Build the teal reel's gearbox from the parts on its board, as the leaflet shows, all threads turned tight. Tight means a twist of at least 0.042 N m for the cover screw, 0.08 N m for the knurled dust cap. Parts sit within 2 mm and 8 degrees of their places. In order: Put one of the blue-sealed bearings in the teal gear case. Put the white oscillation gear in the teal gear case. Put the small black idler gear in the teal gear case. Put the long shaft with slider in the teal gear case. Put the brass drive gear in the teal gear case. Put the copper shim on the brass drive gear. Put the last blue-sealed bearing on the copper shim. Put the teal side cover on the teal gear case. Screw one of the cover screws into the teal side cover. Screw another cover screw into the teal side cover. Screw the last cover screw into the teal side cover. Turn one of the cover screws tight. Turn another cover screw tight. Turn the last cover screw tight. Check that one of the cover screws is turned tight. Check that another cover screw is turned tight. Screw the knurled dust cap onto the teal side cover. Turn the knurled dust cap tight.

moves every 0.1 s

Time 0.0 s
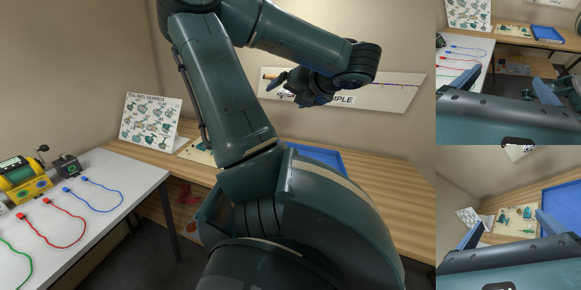C531 R549535379481547586591542497110e488489324 L404566252539539583588510454110e413595159 E435530

hold
B502499497
B508498490
B516495479
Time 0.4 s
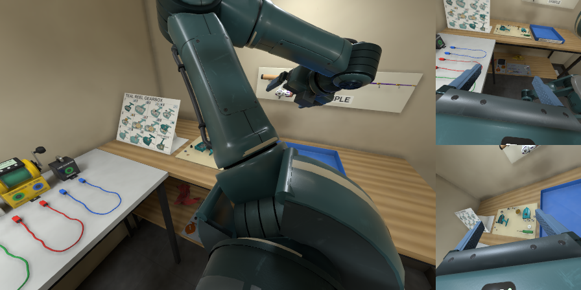C531 R550535379482547587590542496110e488489325 L404566253539539583588510454110e413595160 E435530

B524492468
B532489458
B538486449
B544484440
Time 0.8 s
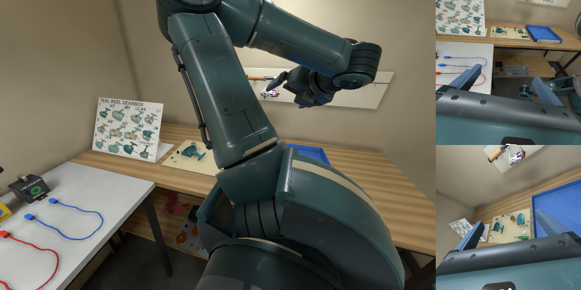C530 R550528382483547587590542495110e487482326 L402558258541539582587510452110e412587161 E435530

B549482434
B553480429
B556479424
B558478421
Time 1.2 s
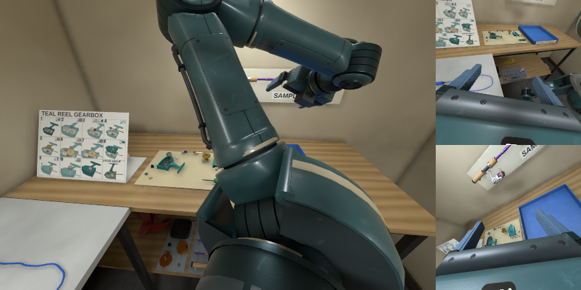C531 R551536380483547587590542495110e488490324 L402567257541539582587510452110e413596159 E435530

B558477420
B558477421
B557478422
B556479425
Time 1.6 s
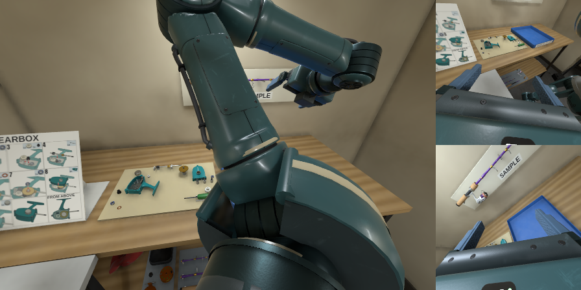C530 R550536383483547587590542495110e487490327 L401567259541540582587509452110e412595162 E435530

B552481429
B548482435
B542484442
B536487451
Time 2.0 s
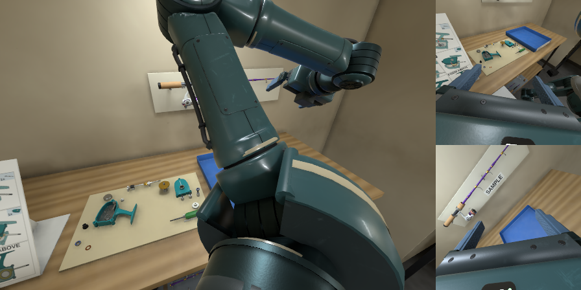C530 R553535380483547587590542495110e490489325 L405566257541540582587509452110e414594161 E435530

B529490460
B522493470
B515495480
hold
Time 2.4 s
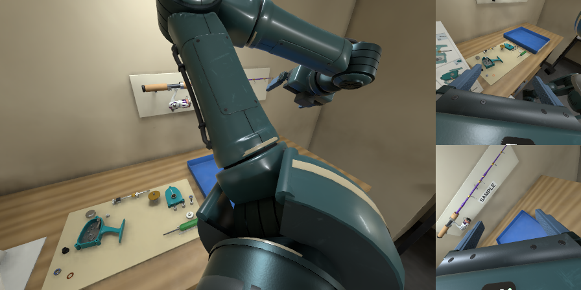C531 R550537379481547586591542497110e489491324 L404567253539540583588509454110e414596159 E435530

hold
hold
hold
hold
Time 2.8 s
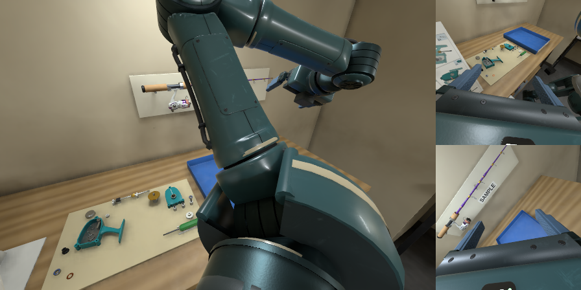C531 R550537379481547586591542497110e488491325 L405567252539540583588510454110e413596159 E435530

hold
hold
E505502
E525510
E557523
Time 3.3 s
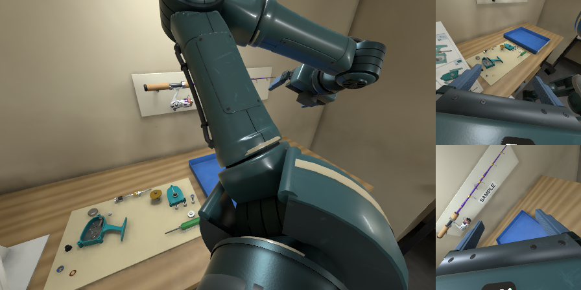C531 R551537379482547587590542496110e490491325 L405567253540540583588510453110e413596160 E436531

E590537
E615547
E625550
E617547
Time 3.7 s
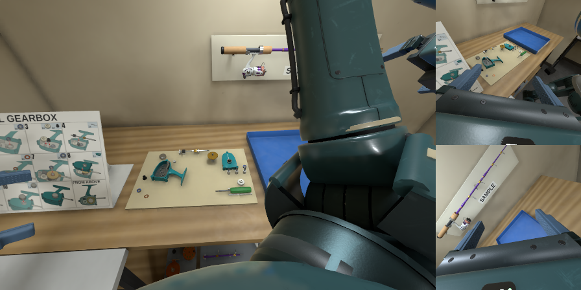C540 R603530350516547587582542462110e525484323 L420561288568540562564510424110e392590199 E461541

E593537
E557523
hold
hold
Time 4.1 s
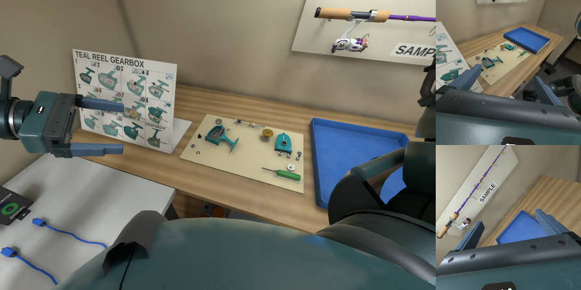C548 R645528306547547575562542434110e562482310 L452559318586540532531510405110e393587246 E479548

hold
hold
hold
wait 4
R501501499499501500500
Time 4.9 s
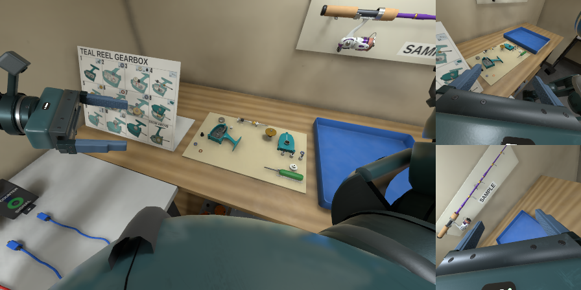C548 R643529306548547574561542433110e561483311 L451559320587540531529510405110e391588249 E480549

R501501498498501499500
R501501498497501499500
R501501498497501499500e500506507
R502501497497502499500e501508508
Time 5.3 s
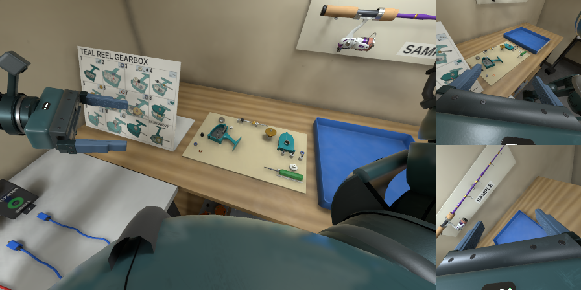C548 R644529305550549571561539430110e561484313 L451559320587539531529510405110e391588249 E480549

R502502497496502499500
R502502496496502499500e500509508
R503501496495503498500e500511510
R503501495494503498500e500512511
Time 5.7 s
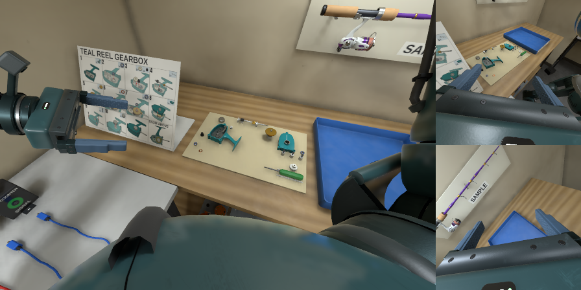C548 R645530303554553566559532426110e561488316 L451559320587540531529510405110e391588249 E480549

R503501495494503498500e500512511
R503501494494503497500e500513511
R504501494493504497500e500515511
R504500493492504497500e500517512
